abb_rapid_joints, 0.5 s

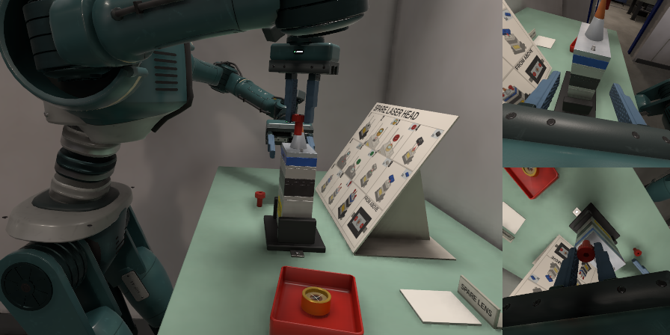R joints 99 26 -79 112 -77 101 -151, 366 -56 249, 0 0 -100, -85 52 0, 25. L joints 78 67 -100 117 -26 35 -90, 376 94 155, 1 -94 -34, -100 -1 0, 76. Torso joints 420. Base. Camera 276 -717 304, 1 97 -22, 100 0 5
T_ROB_R: MoveAbsJ [99.2,26.2,-78.6,111.6,-76.6,101.2,-151.3], vmax, fine, tool0;
T_ROB_R: g_MoveTo 24.7;
T_ROB_L: MoveAbsJ [77.9,67.1,-99.6,117.5,-25.7,35.1,-90.4], vmax, fine, tool0;
T_ROB_L: g_MoveTo 76.0;
Set_torso [420.1];
Set_base [0.0,0.0,0.0];

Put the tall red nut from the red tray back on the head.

T_ROB_R: MoveAbsJ [97.3,24.5,-80.2,110.2,-79.8,99.4,-151.7], vmax, fine, tool0;
T_ROB_R: g_MoveTo 14.7;
T_ROB_L: MoveAbsJ [77.8,67.1,-99.6,117.5,-25.7,35.1,-90.5], vmax, fine, tool0;
Set_base [-0.1,0.0,0.0];
